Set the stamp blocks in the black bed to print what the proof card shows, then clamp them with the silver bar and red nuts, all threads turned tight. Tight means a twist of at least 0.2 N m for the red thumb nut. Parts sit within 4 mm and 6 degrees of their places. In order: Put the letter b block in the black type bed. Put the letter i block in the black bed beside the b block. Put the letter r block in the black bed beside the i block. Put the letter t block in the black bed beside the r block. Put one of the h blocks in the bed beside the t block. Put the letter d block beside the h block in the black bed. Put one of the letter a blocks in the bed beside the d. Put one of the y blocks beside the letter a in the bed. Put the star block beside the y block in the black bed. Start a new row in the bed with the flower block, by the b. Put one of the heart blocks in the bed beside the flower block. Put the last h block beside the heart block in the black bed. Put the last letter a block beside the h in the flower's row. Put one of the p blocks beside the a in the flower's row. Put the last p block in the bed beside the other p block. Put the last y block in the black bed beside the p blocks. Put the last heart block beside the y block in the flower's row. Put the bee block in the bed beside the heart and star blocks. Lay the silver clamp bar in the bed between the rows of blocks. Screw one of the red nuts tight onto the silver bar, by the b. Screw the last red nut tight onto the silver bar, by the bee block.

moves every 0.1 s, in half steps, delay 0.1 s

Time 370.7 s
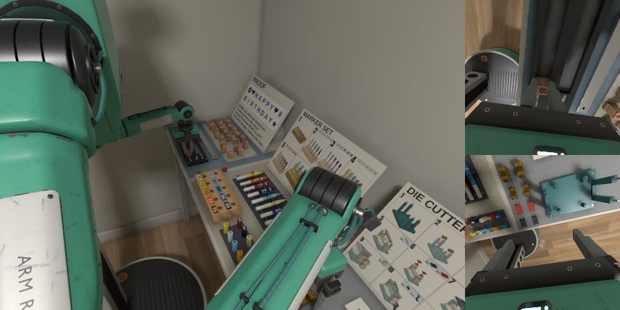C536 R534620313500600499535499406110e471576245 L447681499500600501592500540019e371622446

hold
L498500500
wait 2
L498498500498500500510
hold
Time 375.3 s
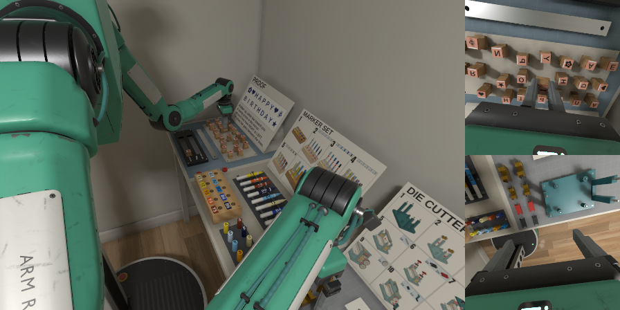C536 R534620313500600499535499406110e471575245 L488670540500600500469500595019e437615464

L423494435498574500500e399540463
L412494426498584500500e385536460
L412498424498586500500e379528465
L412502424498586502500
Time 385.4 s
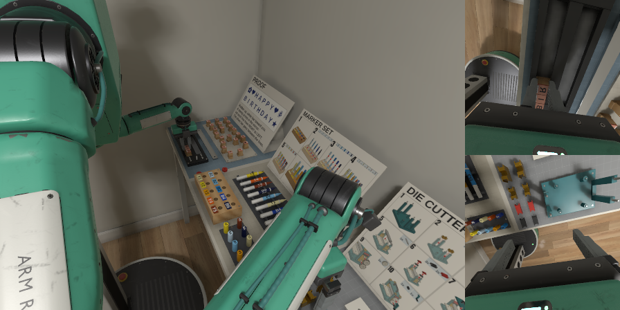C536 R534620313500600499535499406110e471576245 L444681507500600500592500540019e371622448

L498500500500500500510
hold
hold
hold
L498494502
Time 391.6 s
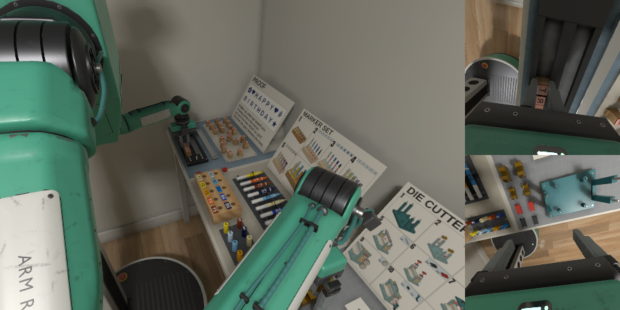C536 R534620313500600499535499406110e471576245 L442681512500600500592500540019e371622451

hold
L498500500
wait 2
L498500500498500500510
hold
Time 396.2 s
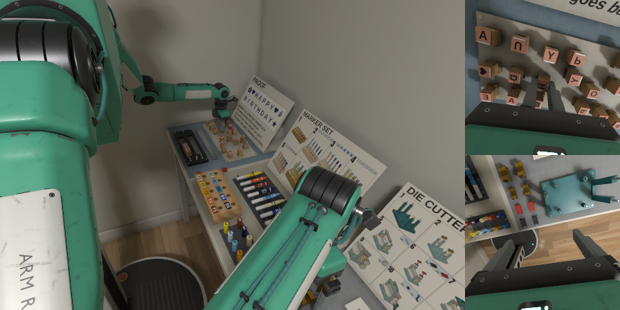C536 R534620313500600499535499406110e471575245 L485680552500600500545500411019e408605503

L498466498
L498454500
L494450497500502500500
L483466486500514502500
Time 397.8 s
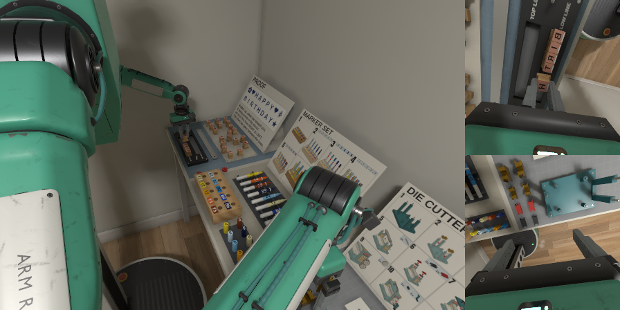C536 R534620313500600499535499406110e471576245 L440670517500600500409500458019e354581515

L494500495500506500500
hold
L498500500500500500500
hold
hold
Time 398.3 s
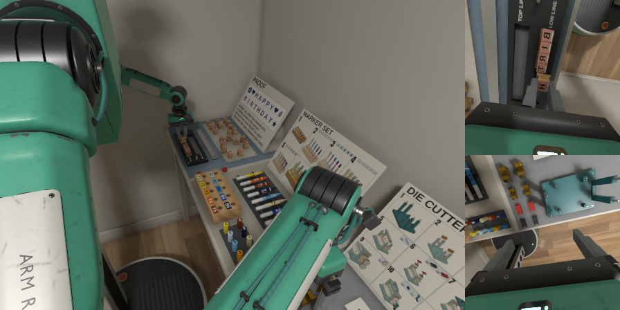C536 R534620313500600499535499406110e471576245 L440670516500600500408500460019e354580515

L504502504
L509510509
L505522507
L502534502
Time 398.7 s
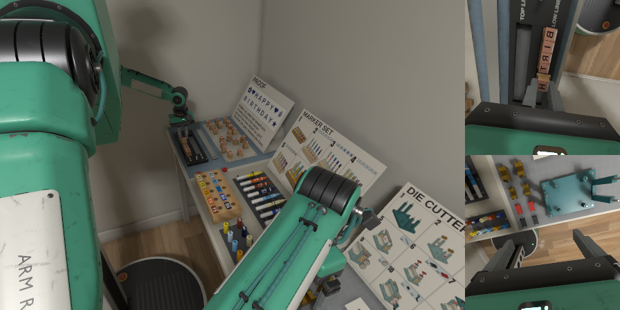C536 R534620313500600499535499406110e471576245 L441672518500600500408500460019e355581515

L498534500
L498526500
L498518500
L498512498
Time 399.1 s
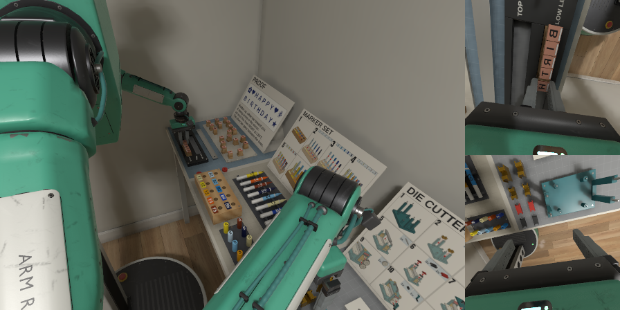C536 R534620313500600499535499406110e471576245 L441680518500600500408500460019e357586512

L500506496
L501502494
L499502494
hold
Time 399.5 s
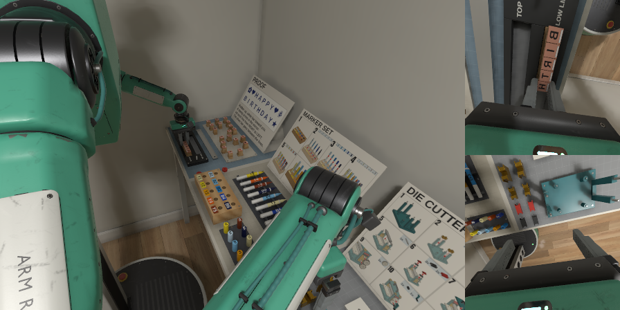C536 R534620313500600499535499406110e471576245 L441680517500600500408500460019e357586512

hold
hold
L498502496498500500510
hold
L498502498500500500500
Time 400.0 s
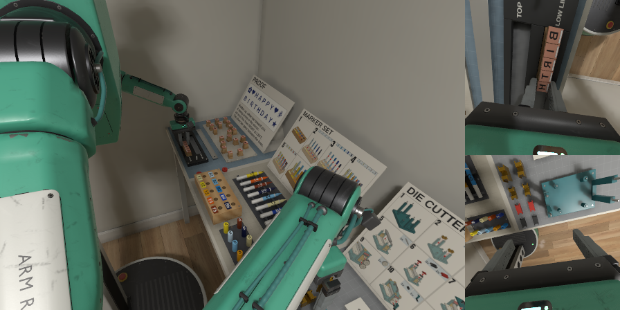C536 R534620313500600499535499406110e471576245 L441680517500600500408500460029e357586512

hold
L498484498
L498456498
L503450506500492500503
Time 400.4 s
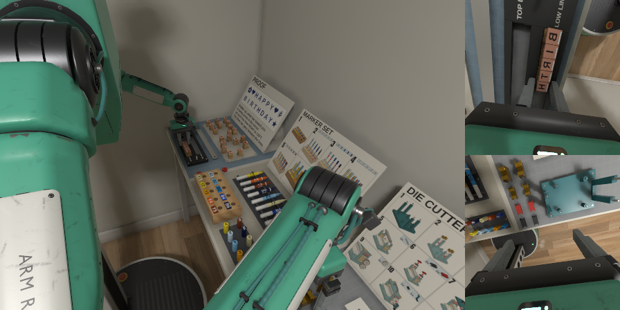C536 R534620313500600499535499406110e471576245 L441678517500600500408500460029e357586512

L516470522500480500500
L538486546500458500500
L560488572500434500500e550550482
L573490585500418500500
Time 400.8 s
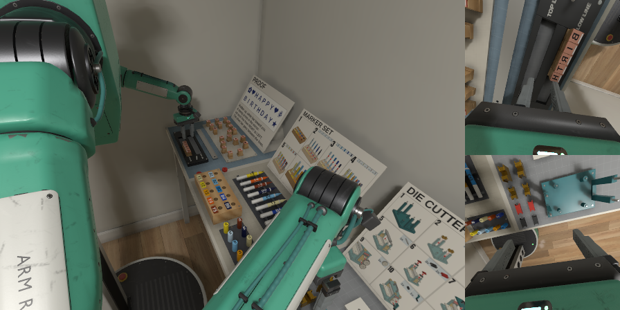C536 R534620313500600499535499406110e471576245 L450671527500600500426500433032e362588513

L574492589502414500500
L574494591502414500500
L574498589502414500500
L574502589504414500500
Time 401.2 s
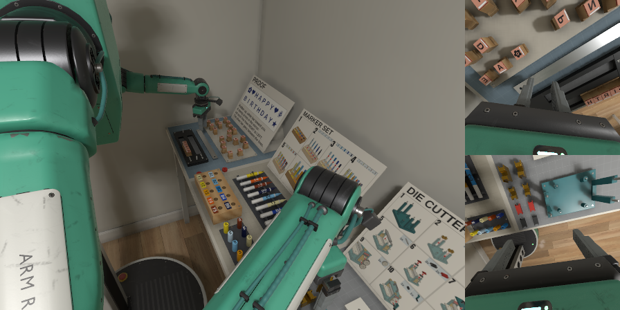C536 R534620313500600499535499406110e471576245 L464671544500600499475499403032e376597510

L576506591504414500500
L565508580502426500500
L545506556502448500500
L523502532504470500500
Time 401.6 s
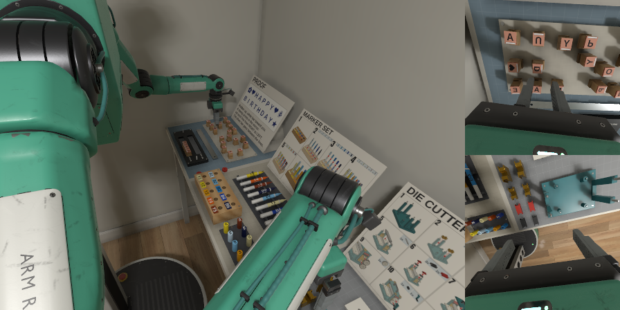C536 R534620313500600499535499406110e471576245 L480673562500600499536499407032e405600509

L505498512504488498500
L498498502
hold
hold
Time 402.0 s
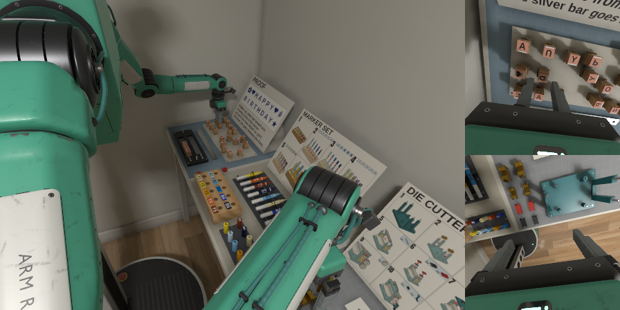C536 R533620313500600499535499406110e471575245 L481673564500600500541500409032e407600509

L500522500
L500542500
L498536500
L498514502500500500500
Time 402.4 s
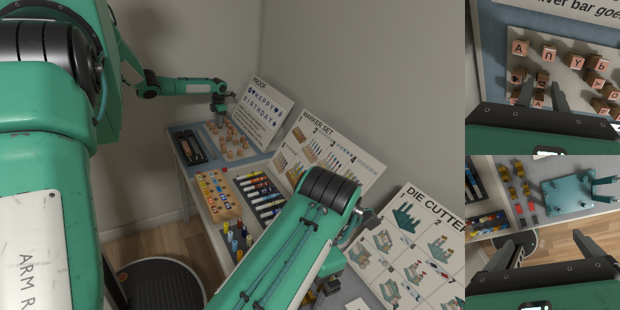C536 R534620313500600499535499406110e471576245 L481680564500600500541500409032e410600508

L498502500
L498500498500500500468
hold
L498498500
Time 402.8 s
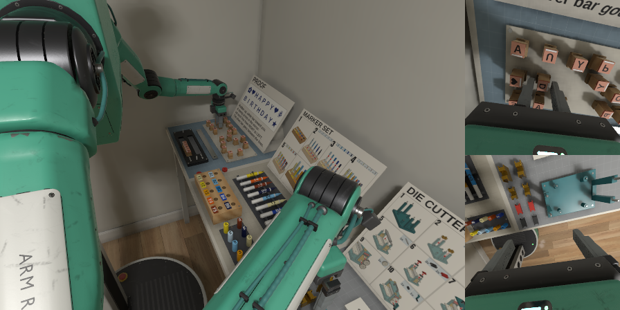C536 R534620313500600499535499406110e471575245 L481680564500600500541500409021e410600508

hold
L498494500
L498482500
L498466498
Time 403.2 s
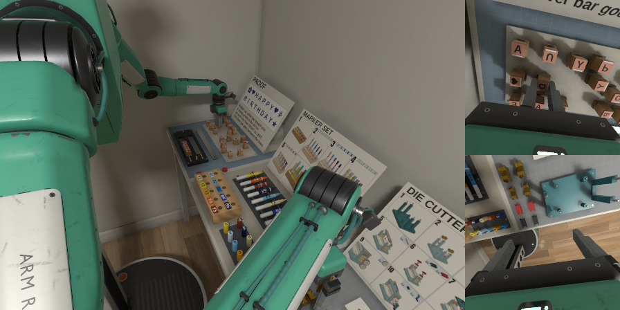C536 R534620313500600499535499406110e471576245 L481679564500600500541500409019e410600508

L498452498
L496450498500502500500
L483466484500514500500
L469486469498530500500
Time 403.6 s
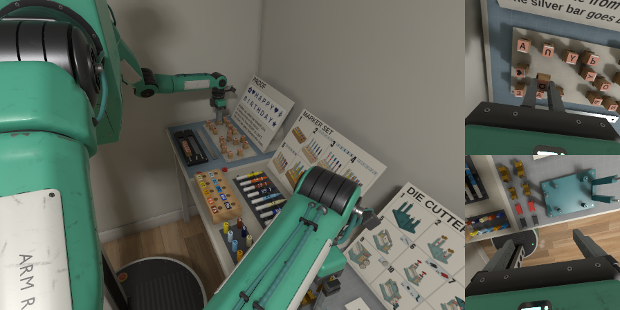C536 R534620313500600499535499406110e471576245 L480670563500600500537500407019e404600510

L446492449498556500500
L426492429498576500500
L417494420498584500500
L417498418498586500500
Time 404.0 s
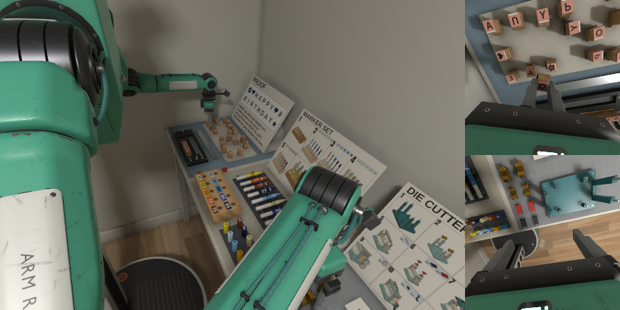C536 R534620313500600499535499406110e471576245 L466668549500600501485501401019e382597511

L419500418498588500500
L419502418498588502500
L417506418496586502500e419446513
L420508425496582500500e429444512
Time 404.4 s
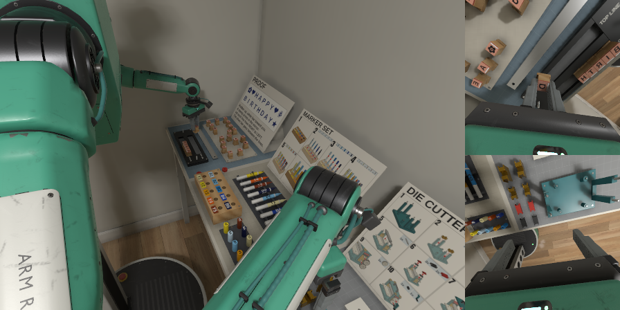C536 R534620313500600499535499406110e471576245 L451668534500600501433500426019e365590513

L437506442498564500500e451452512
L459504462498540500500
L482502480498520500500
L494500495
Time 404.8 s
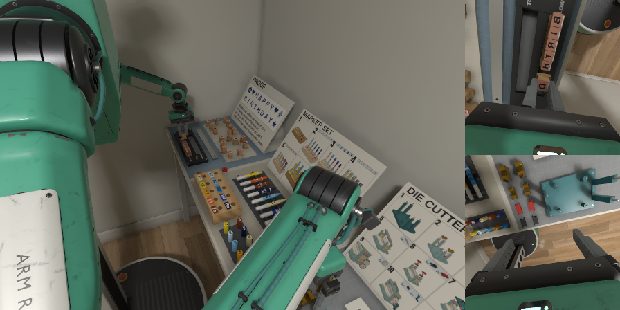C536 R534620313500600499535499406110e471576245 L439670523500600500409500460019e354579516

hold
hold
hold
hold
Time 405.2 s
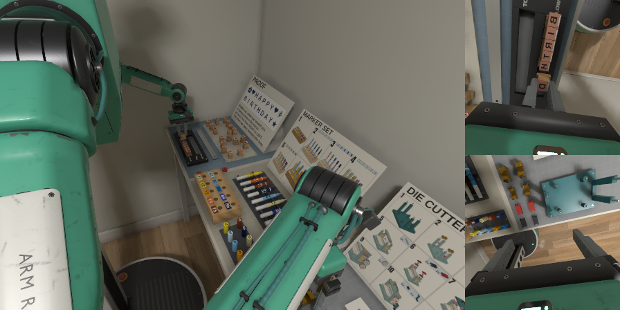C536 R534620313500600499535499406110e471576245 L439670523500600499408500461019e353579516

L498522500
L498544500
L498542498
L500530500
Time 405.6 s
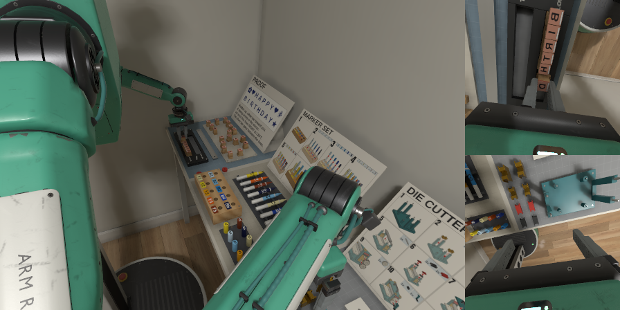C536 R534620313500600499535499406110e471576245 L439676523499600499408499460019e354582514

L498520500
L498512498
L500504496
L501500494
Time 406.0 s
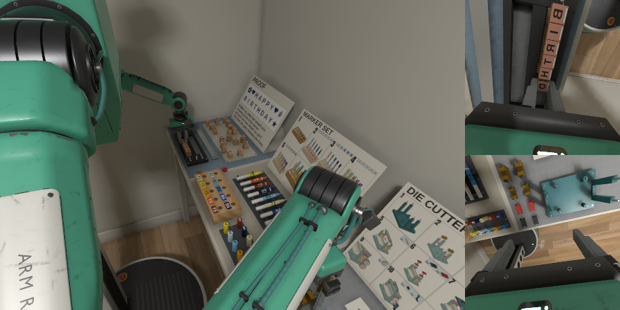C536 R534620313500600499535499406110e471576245 L439680523500600500408500460019e356585513

hold
hold
L498500498
hold
L498500498500500500510
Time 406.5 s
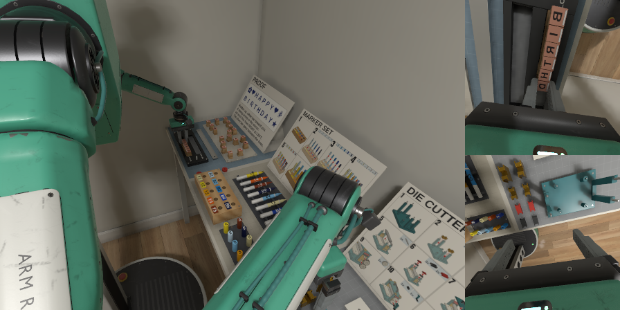C536 R534620313500600499535499406110e471576245 L439680522500600500408500460019e356585512

hold
hold
hold
L498494500
L498470500
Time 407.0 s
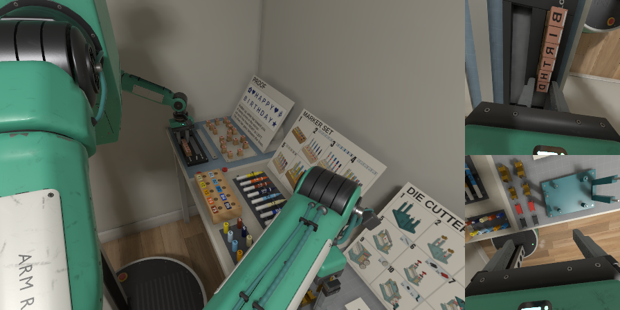C536 R534620313500600499535499406110e471576245 L439680522500600500408500460029e356585512

L500448502500500500503
L511458515
L525482532500502500500
L547490558500504500500e543518510
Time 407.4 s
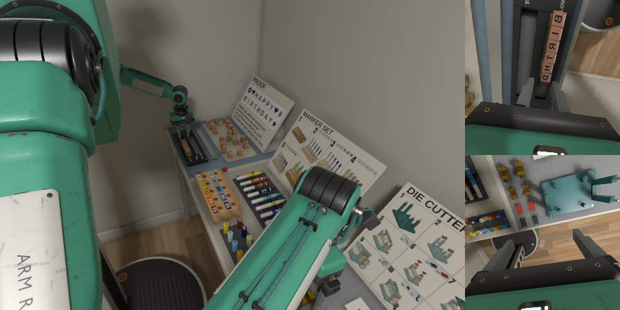C536 R534620313500600499535499406110e471576245 L441672524500600500408500461032e355581515

L567488582500504500500e563526512
L574492591500504500500
L574496593502504498500
L572502591502504498500
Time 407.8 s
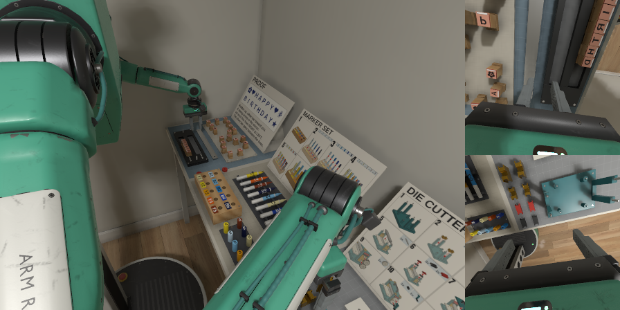C536 R534620313500600499535499406110e471576245 L458671545500600500407500464032e373587519

L570508589502504500500
L554508567502504500500
L534506543
L514502519
